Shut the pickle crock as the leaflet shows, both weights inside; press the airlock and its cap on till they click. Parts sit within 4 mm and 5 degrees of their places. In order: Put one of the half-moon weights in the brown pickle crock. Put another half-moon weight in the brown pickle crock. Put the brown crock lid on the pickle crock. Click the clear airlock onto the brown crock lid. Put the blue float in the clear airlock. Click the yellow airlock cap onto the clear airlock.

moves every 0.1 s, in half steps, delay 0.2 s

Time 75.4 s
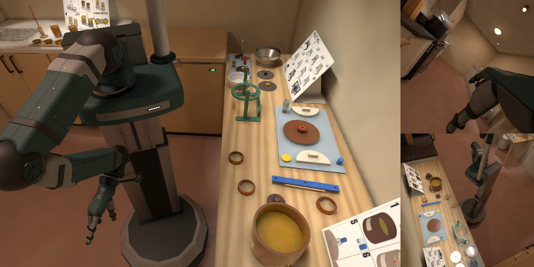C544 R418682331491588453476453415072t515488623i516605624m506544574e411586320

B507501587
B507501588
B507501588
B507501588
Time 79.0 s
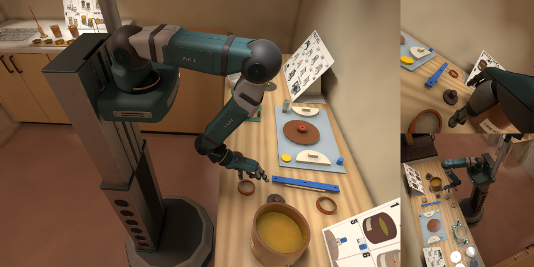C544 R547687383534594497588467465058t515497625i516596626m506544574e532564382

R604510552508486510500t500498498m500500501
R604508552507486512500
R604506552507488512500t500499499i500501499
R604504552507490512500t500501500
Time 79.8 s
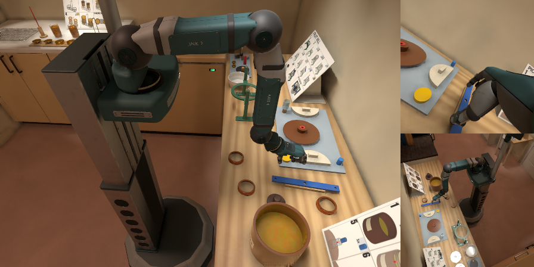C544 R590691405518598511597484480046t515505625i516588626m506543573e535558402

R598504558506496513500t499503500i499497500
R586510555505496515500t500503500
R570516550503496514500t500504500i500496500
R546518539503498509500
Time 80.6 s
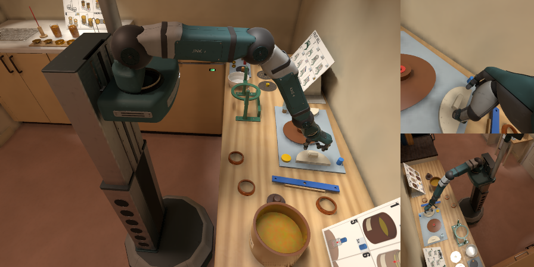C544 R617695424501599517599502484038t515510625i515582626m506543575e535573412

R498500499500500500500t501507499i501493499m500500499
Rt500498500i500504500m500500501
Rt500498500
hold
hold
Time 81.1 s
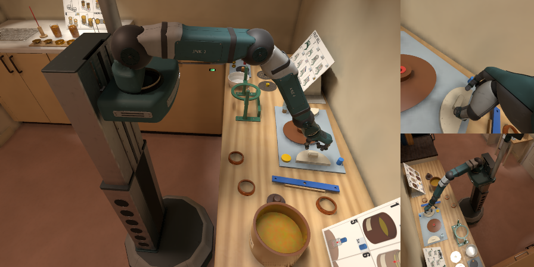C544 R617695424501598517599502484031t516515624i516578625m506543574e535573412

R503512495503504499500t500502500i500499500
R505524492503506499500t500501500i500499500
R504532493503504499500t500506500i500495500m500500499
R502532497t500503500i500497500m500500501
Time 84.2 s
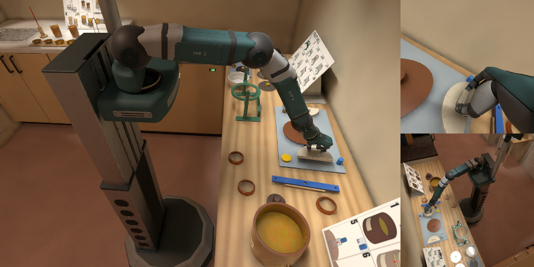C544 R618696423507597525596500473021t515522624i515571625m506544564e535575411

R495496504524526489500
R493496503524524489500
R494498501524524489500
R496500502524522489500
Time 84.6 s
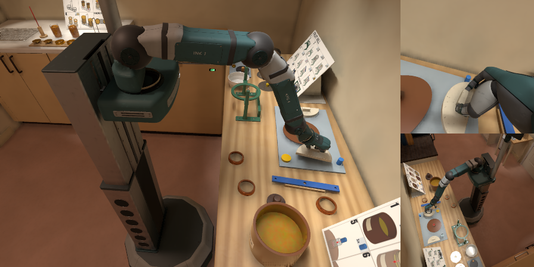C544 R618696424520590539590499456021t515522624i515571625m506545563e535575411

R496500502523520491500
R496498502519516493500
R497498501513510494500
R499500502508506495500
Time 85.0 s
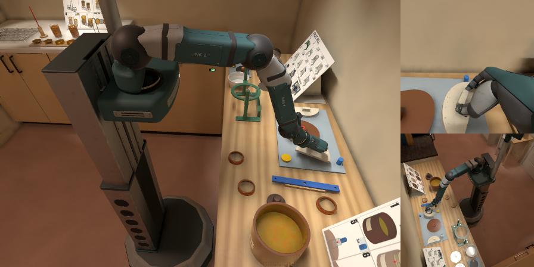C544 R618696425532581548582501443021t514522624i515571625m506545563e535576411

R499500502505504496500
hold
R498498499
hold
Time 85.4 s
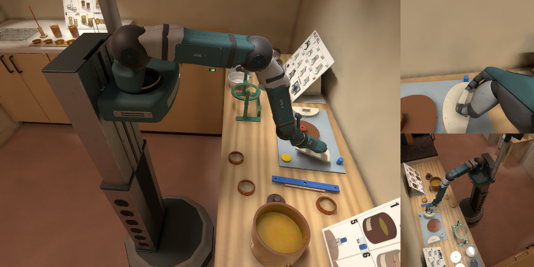C544 R618696425536578551580502441021t514522624i515571625m506545563e535578411

hold
hold
R495506497
R491516492502502501500
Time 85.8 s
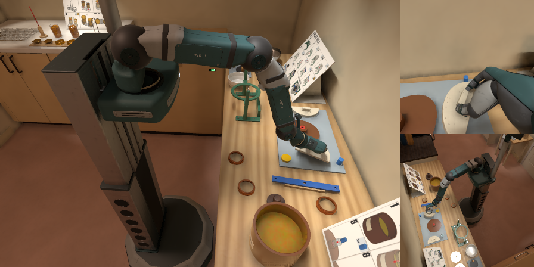C544 R618696425536578551580502441021t514522624i515571625m506545563e535578411

R488522490
R492520490501502498500
R498520499
R503522507
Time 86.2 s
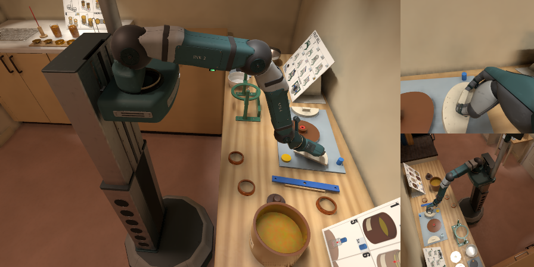C544 R616700423536578550580502439021t514522624i515571625m506545563e534581410

R507520512500498500500
R508516510
R504510505
R501506503t501512498i501489498
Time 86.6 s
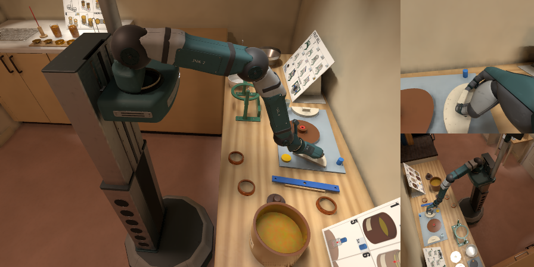C544 R617705425536578551580502440021t515522625i515571625m506545563e533587411

Rt500504499i500496499
R500502500t500499500i500501500
Rt500497500i500503500
Rt500495500i500505500
Rt500494500i500507500m500499505
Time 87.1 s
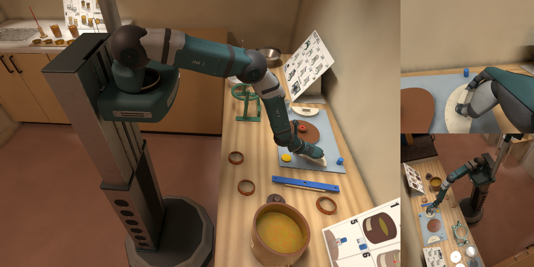C544 R617705425536578551580502440023t515520624i515573625m506545563e533588411

Ri500504500m500500506
Rt500498500m500500506
Rm500500506
Rm500499505
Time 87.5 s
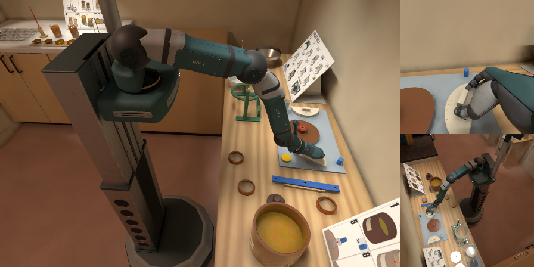C544 R617705425536578551580502440032t515515625i515579625m506544568e533588411

hold
Rm500500502
hold
R500496500
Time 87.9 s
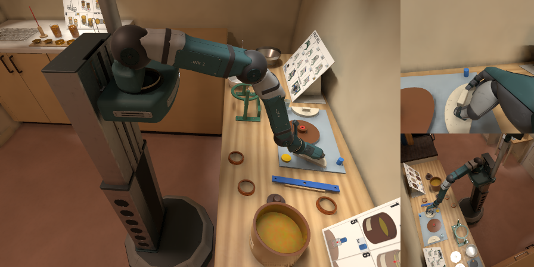C544 R617705425536578551580502440031t515515624i515579625m506543573e533588411

R500480500
R500462500497498501500t500501500i500499500
R502456501486488500500
R503460502471476498500
R504474505460466496500t501505500i501495500m500500499
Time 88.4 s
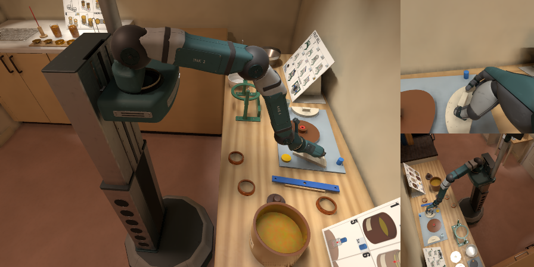C544 R617700425535579550581501441031t515515624i515578625m506544574e534581411

R505486508453460496500t500501500i501500500m500500501
R505494508450458496500t500505499i500495499m500500499
R506496506451458495500t499500500i499500500m500500501
R503498507451458495500t500504500i500495500m500500499
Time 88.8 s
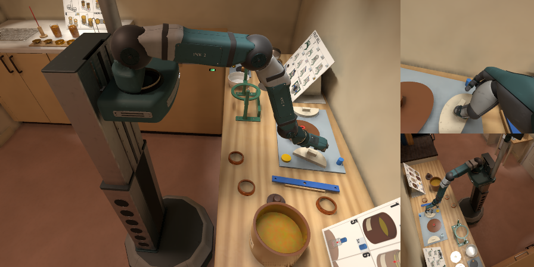C544 R618696425527591532593484466027t515518625i516576625m506544574e535576412

R503500507451458495500t500501500i500499500m500500501
R503500507451456495500t501505500i501496500m500500499
R500502507449456494500t500499500i500501500m500500501
R501502506449458494500t500503500i500497500m500500499
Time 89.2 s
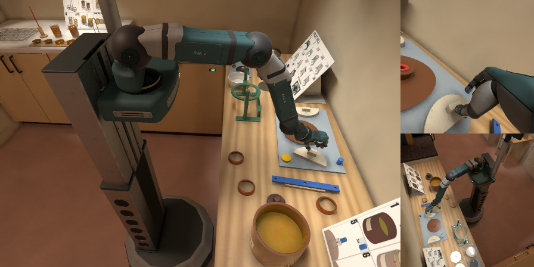C544 R619696425525597506597475504023t515521624i515573625m506543574e535576414

R501504506451458495500t500499500i500501500m500500501
R501504506451458495500t500504500i500497500m500500499
R498504506450458492500t500499500i500501500m500500501
R500504504450458492500t500505499i500496499m500500499
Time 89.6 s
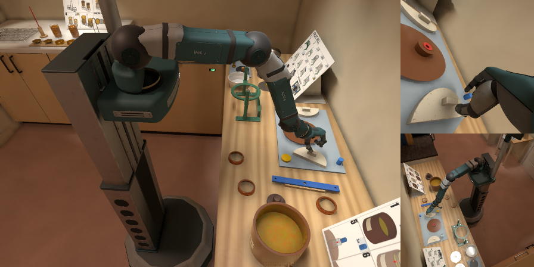C544 R619696425530594483590478538021t515522624i515571625m506543574e534576415

R498506503452460493500t500499500i500501500m500500501
R499506502459466493500t500504500i500496500m500501500
R499506502466472495500t500499501i500500501m500500501
R499504502474478495500t500504500i500497500m499500500
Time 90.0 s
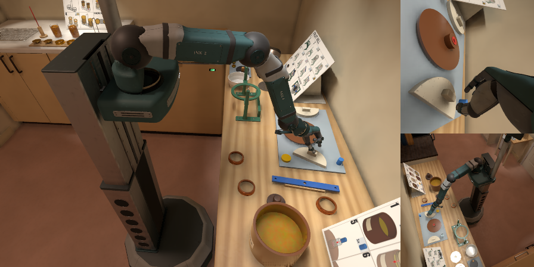C544 R620697426546580460570495571018t515524624i516570625m506543574e534578418

R499504502482486498500t500499500i500501500m500500501
R500502500491492499500
hold
hold
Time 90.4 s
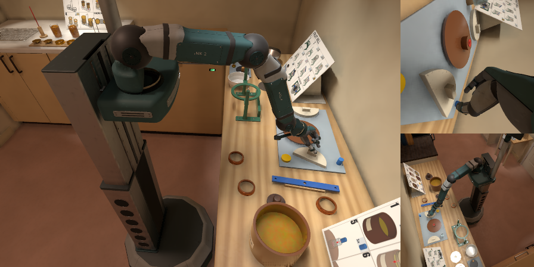C544 R620697426554571455560506580016t515526624i516569625m506544574e534579418

hold
hold
R498514499t500502500i500499500
R498530499501500498500t500506499i500495499m500500498
R498536499t500504500i500496500m500500499
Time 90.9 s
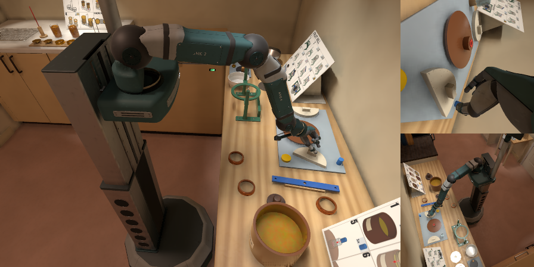C544 R620698426554571454559506580018t515524624i516570625m506544575e533580418

R500530500
R500518500i500501500m500500501
R497508501t500507499i500494499m500500499
Rt500502500i500499500m500500501
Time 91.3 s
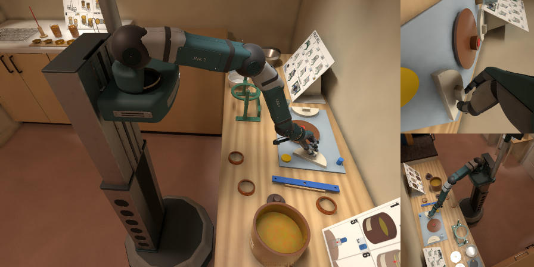C544 R620705425554570454560506580012t515528624i516567625m506544574e532587418

Rt500506498i500494499m500500498
Rt500502501i500498501m500500501
hold
Rt500497501i500498501
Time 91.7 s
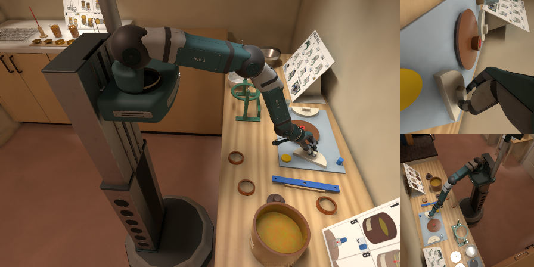C544 R619705426555570454560506580006t515532624i516562625m507544573e532587418

Ri500496500
Ri500495500
Rt500504499i500497499
Rt500511497i501493497m500500498
Rt501516496i502488495m500500497
Rt501516496i502486495
Rm500500497
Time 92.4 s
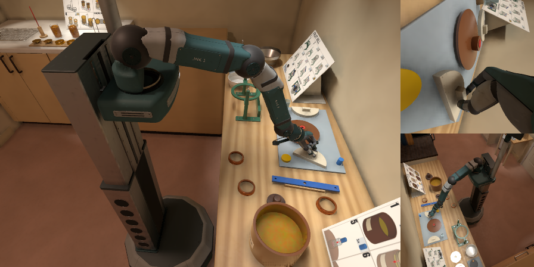C544 R620705426555570455560506580004t515533624i516559625m507544573e532587418

Rm500500497
Rm500500497
Rm500500497
hold
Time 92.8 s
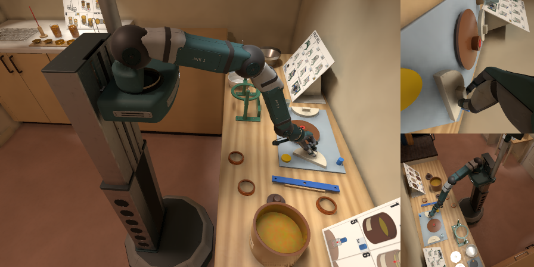C544 R619705426555570454560506580003t515534624i516559625m507544568e532587418

R500498500m500500497
R500488500
R502474501t501514495m500500497
R503454499
R496440495500502500500m500501497
